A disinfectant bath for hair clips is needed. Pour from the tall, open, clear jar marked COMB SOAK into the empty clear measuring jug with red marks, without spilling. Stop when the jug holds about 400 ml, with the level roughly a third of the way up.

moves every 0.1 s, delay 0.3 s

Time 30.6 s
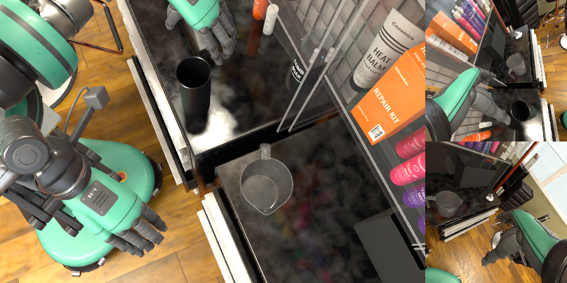C574 R469665271499600500581501441096t515488623i521606624m504606625r487607622l472604602e390636227 L493666349500600499419500558096t515512623i521394624m504394625r487393622l472396602e455678419

hold
Lt500501499i500498499
Lt500508497i500491496m500495498r500498499
Lt499515492i500484491m500490494r500492495l499495497
Lt501520487i500478485m500481487r500485490l499489492
Lt502518486m500481486r500482488l498482484
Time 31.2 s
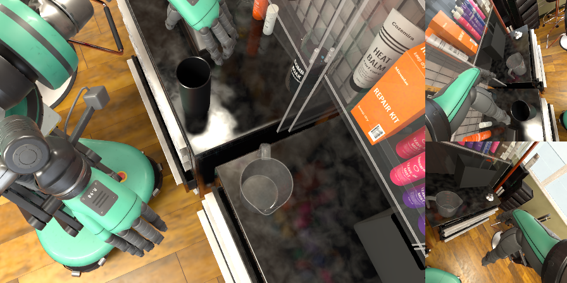C574 R469665271499600500581501441096t515488623i521606624m504606625r487607622l472604602e390636227 L493666349500600499419500558096t515512623i521394624m504394625r487393622l472396602e455678419

Lt499510491i500489489r500488491l499486487
Lt499506495m500493494r500492494
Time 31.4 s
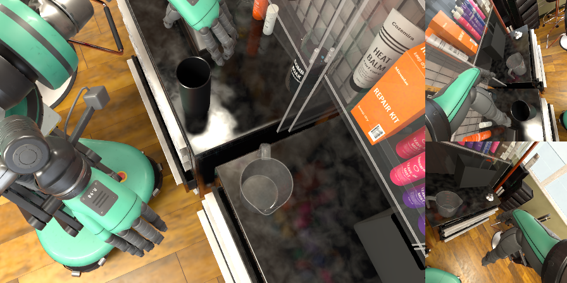C574 R469665271499600500581501441096t515488623i521606624m504606625r487607622l472604602e390636227 L493666349500600499419500558096t515519620i521389622m504390623r487391620l472395602e454678419

Lt499502497r500494495l499496495
Lt500499500i500501501m500501501r500498498l500499499
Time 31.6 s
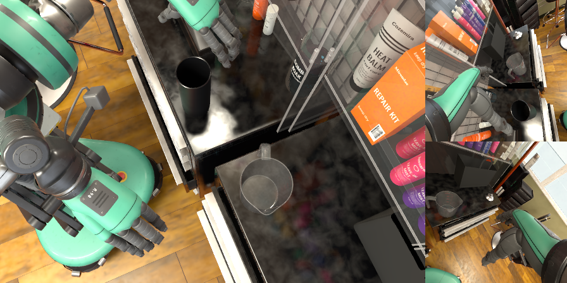C574 R469665271499600500581501441096t515488623i521606624m504606625r487607622l472604602e390636227 L493666349500600499419500558096t516530613i521375613m504377614r487380613l471385595e455678419

L501502499499499500500t500496504i500503503m500503503r500503502l501502502
L503505499498498501500t500492505i500505503m500503501
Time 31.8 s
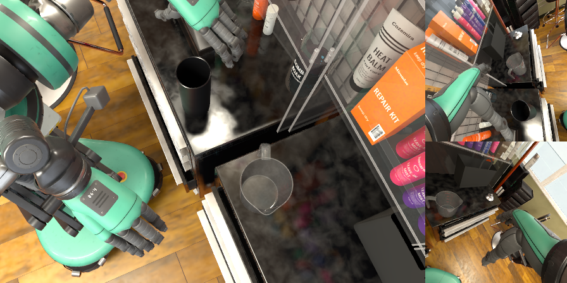C574 R469665271499600500580501441096t515488623i521606624m504606625r487607622l472604602e390636227 L493666349500600499419500558096t515536608i521371608m504371610r487374608l470378587e455678419

L506511497496496503500t500498502i500503503m500503502r500502502
L509517495493494504500t500496502i500503502r500501501
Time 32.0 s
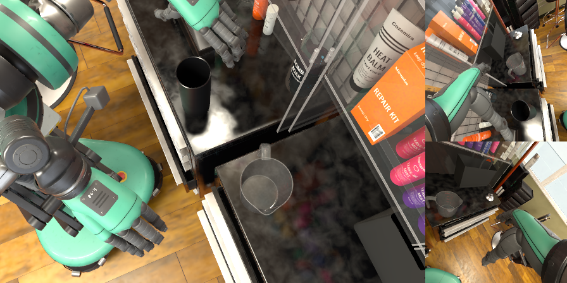C574 R469665271499600500580501441096t515488623i521606624m504606625r487607622l472604602e390636227 L493666349500600499419501558096t515536607i521371608m504371609r487371606l470378587e454678419

L512523494491491505500t500487508i500509505m500505503
L514526494489489506500t500500501i500501501m500501502
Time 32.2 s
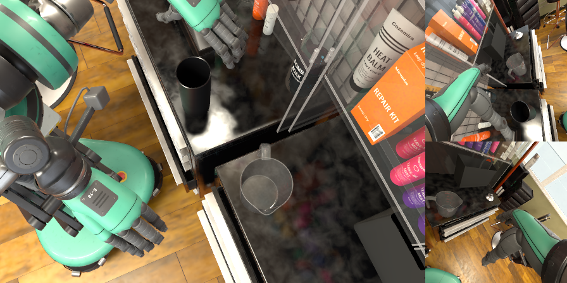C574 R469665271499600500580501441096t515488623i521606624m504606625r487607622l472604602e390636227 L494667349500600498418501557096t515533610i521373610m504373611r487374608l471379588e454679419

L514526494488488506500t500496503i500504503m500502501
L514526495488488506500t500507496i500496498m500499500
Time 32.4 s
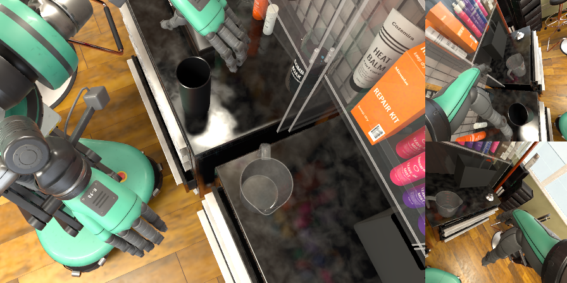C574 R469665271499600500580501441096t515488623i521606624m504606625r487607622l472604602e390636227 L495670347497600493415501553096t515531611i521375611m504374611r487374609l471379589e452681420

L513524496488487506500e489517504
L511522497489487505500e490519503
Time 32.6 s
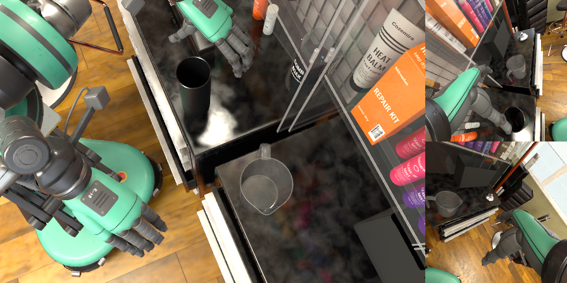C574 R469665271499600500580501441096t515488623i521606624m504606625r487607622l472604602e390636227 L498676346493599485411501546096t515524616i521380614m504376613r487375609l471379589e450683422

L510521498489487505500
L510519499489486505500
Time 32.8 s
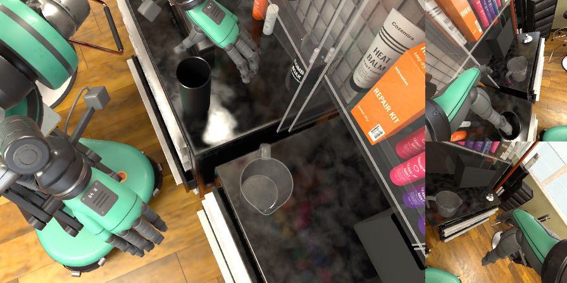C574 R469665271499600500580501441096t515488623i521606624m504606625r487607622l472604602e390636227 L502683344489596473407500536096t515528614i521378614m504376613r487375609l471379589e446688424

L509517500490485504500
L507516502491485504500
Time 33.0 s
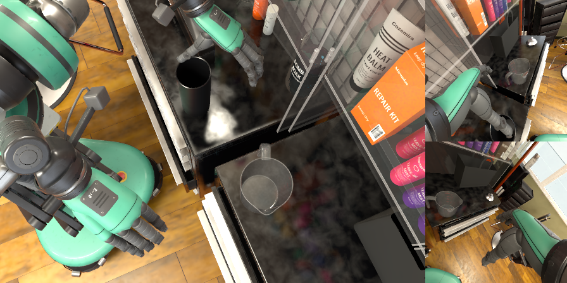C574 R469665271499600500580501441096t515488623i521606624m504606625r487607622l472604602e390636227 L504687343489593466404499528096t515530612i521376612m504376613r487375609l471379589e445690424

L507514504491485504500
L506512505491485503500
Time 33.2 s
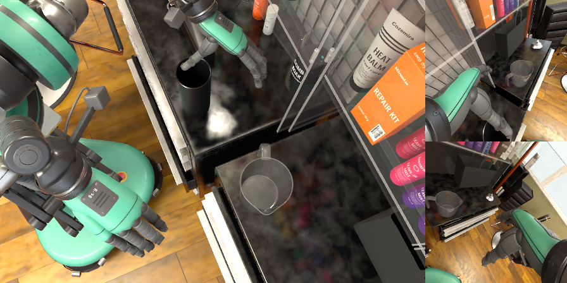C574 R469665271499600500580501441096t515488623i521606624m504606625r487607622l472604602e390636227 L506691343489590457402497518096t515530612i521376612m504376613r487375609l471379589e442692425

L506510506491485502500
L506508508491485502500
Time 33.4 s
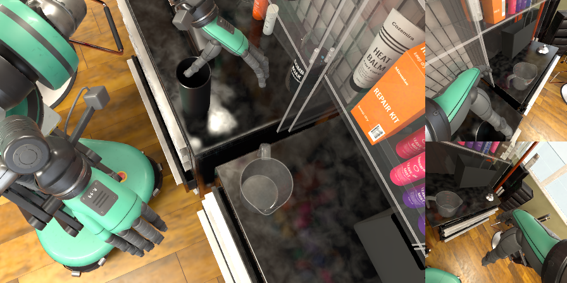C574 R469665271499600500580501441096t515488623i521606624m504606625r487607622l472604602e390636227 L509695343493585448400494505096t515530612i521376612m504376613r487375609l471379589e438695426

L506506511492484501500
L505504513493484500500e487516498
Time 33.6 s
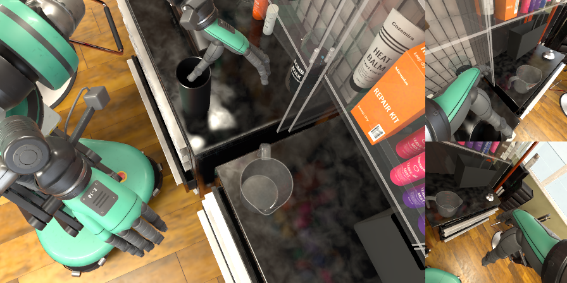C574 R469665271499600500580501441096t515488623i521606624m504606625r487607622l472604602e390636227 L510697344496582443400493496096t515530612i521376612m504376613r487375609l471379589e436697426

L506503515493484500500e487517498
L507502517493484499500
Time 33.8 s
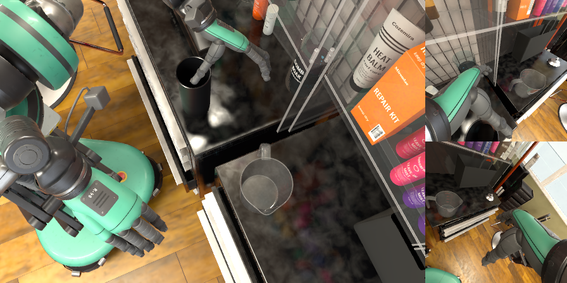C574 R469665271499600500580501441096t515488623i521606624m504606625r487607622l472604602e390636227 L512699346504577436402490483096t515530612i521376612m504376613r487375609l471379589e431700426

L509503519493483497500
L511502521494483496500
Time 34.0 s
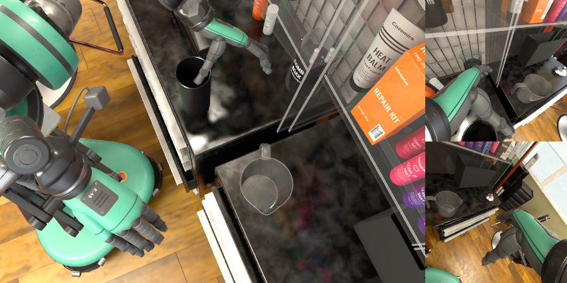C574 R469665271499600500580501441096t515488623i521606624m504606625r487607622l472604602e390636227 L513700349512573433405489471096t515530612i521376612m504376613r487375609l471379589e429704426

L514502523494484495500
L517502525494485493500
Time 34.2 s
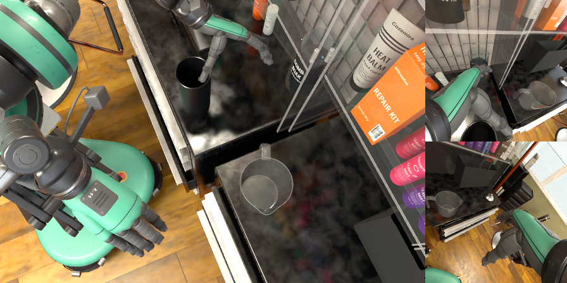C574 R469665271499600500580501441096t515488623i521606624m504606625r487607622l472604602e390636227 L515700351518570431408488463096t515530612i521376612m504376613r487375609l471379589e427705426

L520504527494485492500
L522506527494486491500e489510496
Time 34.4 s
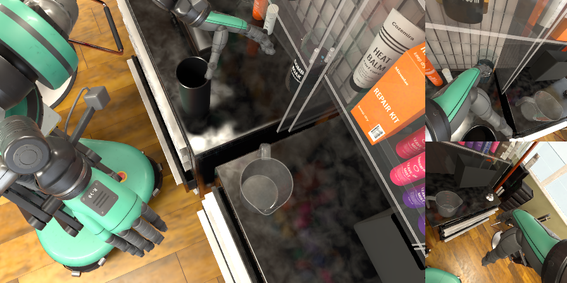C574 R469665271499600500580501441096t515488623i521606624m504606625r487607622l472604602e390636227 L518701356530566431413489452096t515530612i521376612m504376613r487375609l471379589e424707425

L525509526495487490500e492510496
L528511526495487489500e496513493
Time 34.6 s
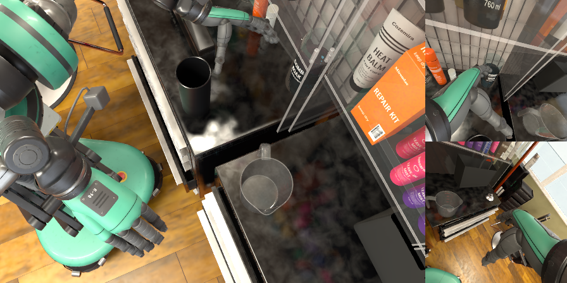C574 R469665271499600500580501441096t515488623i521606624m504606625r487607622l472604602e390636227 L522701362541561432419490443096t515530612i521376612m504376613r487375609l471379589e421710424

L528512523495489489500e499515492
L524511519496492491500
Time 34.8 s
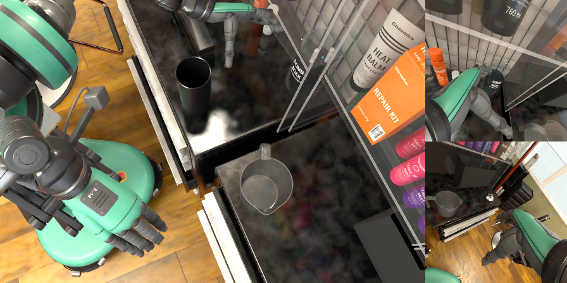C574 R469665271499600500580501441096t515488623i521606624m504606625r487607622l472604602e390636227 L527702368552555434425493435096t515530612i521376612m504376613r487375609l471379589e418712424

L518509514498494493500
L511505508498496496500
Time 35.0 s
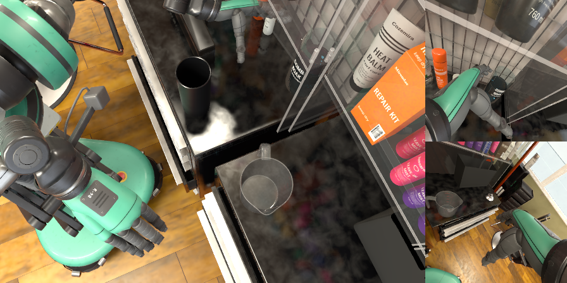C574 R469665271499600500580501441096t515488623i521606624m504606625r487607622l472604602e390636227 L534704374562548438431496428096t515530612i521376612m504376613r487375609l471379589e418715422

L506503504499498498500
hold
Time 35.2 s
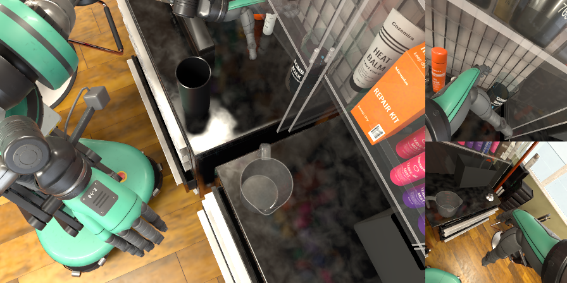C574 R469665271499600500580501441096t515488623i521606624m504606625r487607622l472604602e390636227 L539707378569542441435498424096t515530612i521376612m504376613r487375609l471379589e418718421

hold
L500500500500499500500l500499499
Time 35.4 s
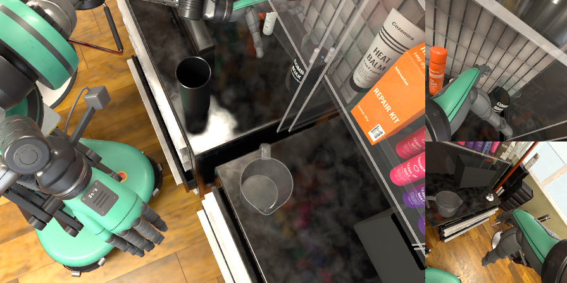C574 R469665271499600500580501441096t515488623i521606624m504606625r487607622l472604602e390636227 L543708380572538442438500422096t515530612i521376612m504376613r487375609l471379589e419720419

L503504499500498500500t500494504i500506505m500506505r500506505l501503504
L507509498500497500500t500490506i500510507m500510507r500510508l501509508
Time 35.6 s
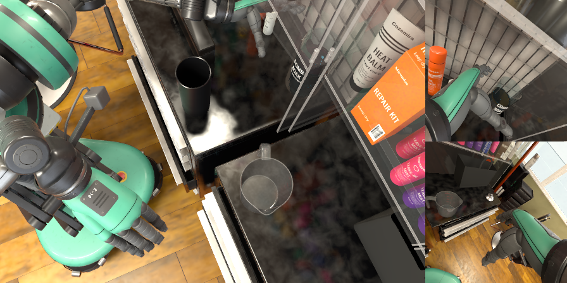C574 R469665271499600500580501441096t515488623i521606624m504606625r487607622l472604602e390636227 L543708380573538442438500422096t515530612i521376612m504376613r487375609l471379589e419720419

L513518497500495500500t500490506i500504502m500502500r500506504l501505505
L518527496500493500500t500503498i500502501m500501500r500501501l501500500e514511489
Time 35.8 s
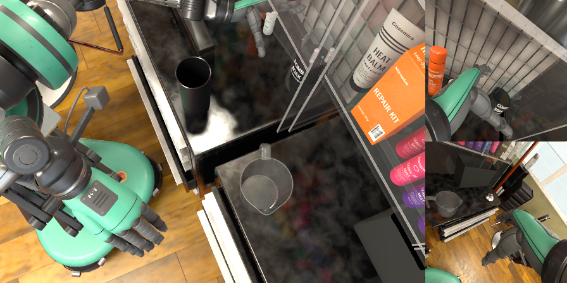C574 R469665271499600500580501441096t515488623i521606624m504606625r487607622l472604602e390636227 L543708380573538443439500421096t515530612i521376612m504376613r487375609l471379588e419721418

L521532495500492500500t500503498i500502502m500503502r500502501l500502502e517513486
L522534494500491500500t500503498i500503502m500503503r500503502e518516482
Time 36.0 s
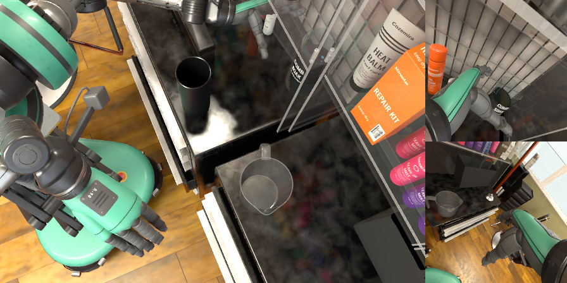C574 R469665271499600500580501441096t515488623i521606624m504606625r487607622l472604602e390636227 L545711380575538445441500419096t515524616i521383617m504382618r487381615l472385594e421723417

L522535492500490500500t500498501i500504502m500503503e519518478
L522533491500491500500t500496503i500502501m500502502
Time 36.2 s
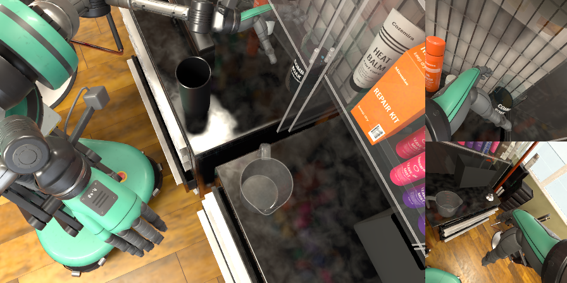C574 R469665271499600500580501441096t515488623i521606624m504606625r487607622l472604602e390636227 L548716379577538448444500417096t515522617i521382616m504381616r487382615l472385594e423724415

L521529491500492500500t500496503
L518524491500493500500t500486505i500506503m500504501
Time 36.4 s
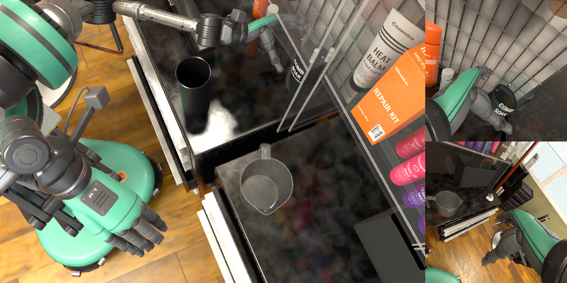C574 R469665271499600500580501441096t515488623i521606624m504606625r487607622l472604602e390636227 L554724378580538453450500414096t515525615i521384618m504384619r487383616l472386595e427728412

L513516493500495500500t500501500i501500500m500501500
L508509496500497500500t500496501i500502501m500501500
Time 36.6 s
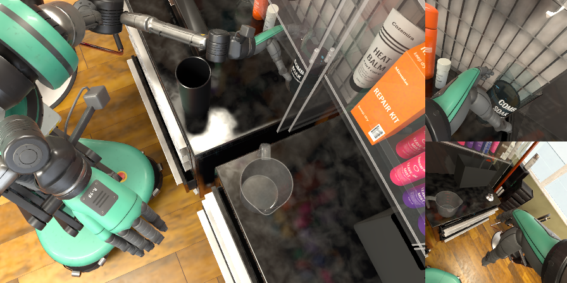C574 R469665271499600500580501441096t515488623i521606624m504606625r487607622l472604602e390636227 L559731377583538459456500410096t515524616i521386619m504384620r488385617l472388596e431731406

L503504499t500505498i500497499m500498500e505500497
L500501500500499500500e502498501
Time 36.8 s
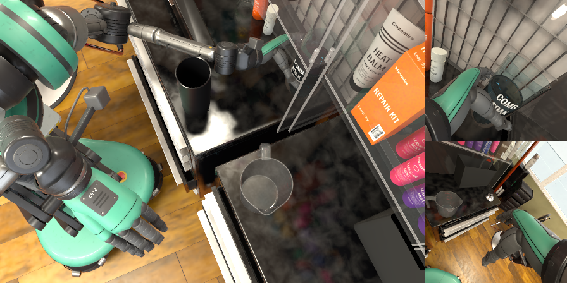C574 R469665271499600500580501441096t515488623i521606624m504606625r487607622l472604602e390636227 L563736375585537464461500408096t515520619i521387620m504386621r488385617l472388597e435735401

Li500498499e501499501
hold
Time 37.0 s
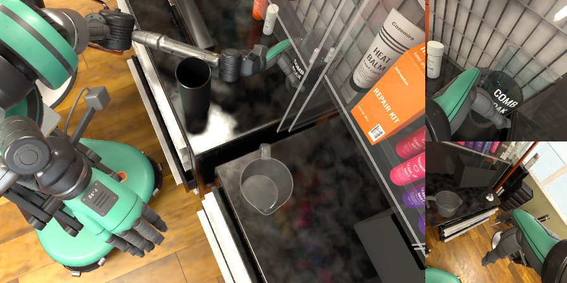C574 R469665271499600500580501441096t515488623i521606624m504606625r487607622l472604602e390636227 L565739374586537466463500407096t515519619i521388620m504387621r488385617l472388597e437736398

Lt500499501i500503502m500503502r500502502l500503502
Lt500496503i500505503m500506503r500504503l500505503
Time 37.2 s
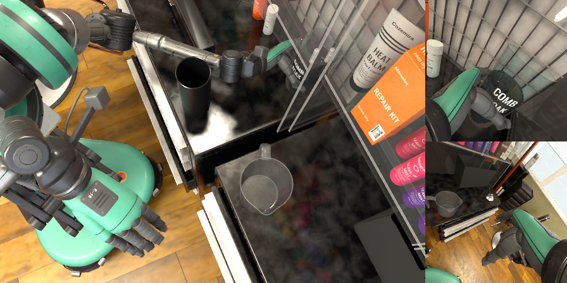C574 R469665271499600500580501441096t515488623i521606624m504606625r487607622l472604602e390636227 L565739374586537466464500407096t515519619i521387620m504386621r488385617l472388597e437735398

Li500505503r500505503l500505503
Lt500495503i500506503m500506503r500506503l500505504
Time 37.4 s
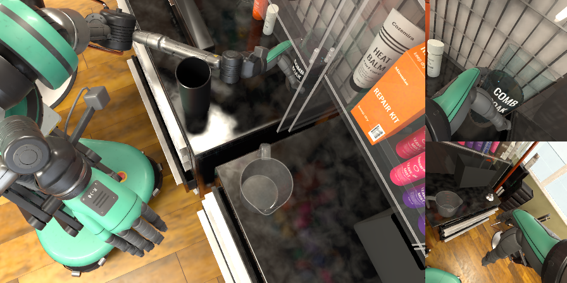C574 R469665271499600500580501441096t515488623i521606624m504606625r487607622l472604602e390636227 L565739374586537466464500407096t515520618i521386619m504385621r488385617l472388597e437735398

Lt501494503i500505503m500505502r500506502l500504504
Lt500494502i500505502m500505501r500505502
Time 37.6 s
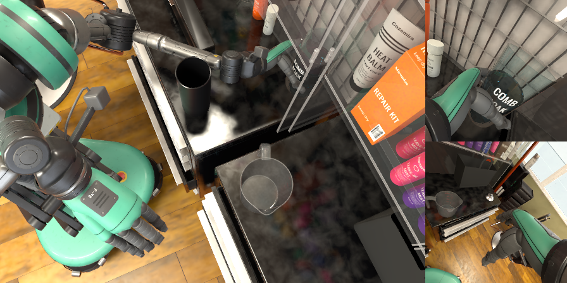C574 R469665271499600500580501441096t515488623i521606624m504606625r487607622l472604602e390636227 L565739374586537466464500407096t515519620i521389622m504389623r488387619l472392599e437735399

Lt501498500i500501500m500505500r500504501l500503502
Li500501500m500505500r500506500
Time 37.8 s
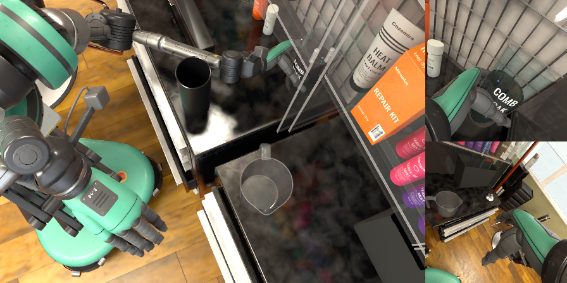C574 R469665271499600500580501441096t515488623i521606624m504606625r487607622l472604602e390636227 L565739374586537466464500407096t515516621i521392623m504392625r488391620l472394601e437735399

Lm500506501
Lt500499500m500506500r500505500l501502501
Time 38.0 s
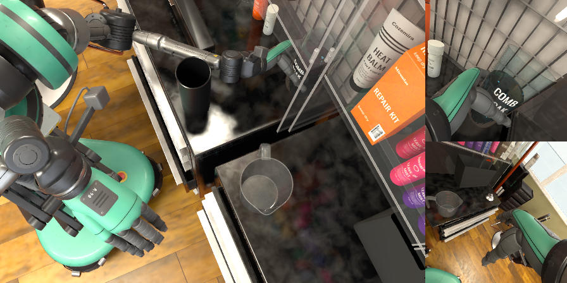C574 R469665271499600500580501441096t515488623i521606624m504606625r487607622l472604602e390636227 L565739374586537466464500407096t515516622i521392623m504396625r488394621l472397603e437735399

Lt500501500m500505500r500505500l501503502
Lm500504500r500506500
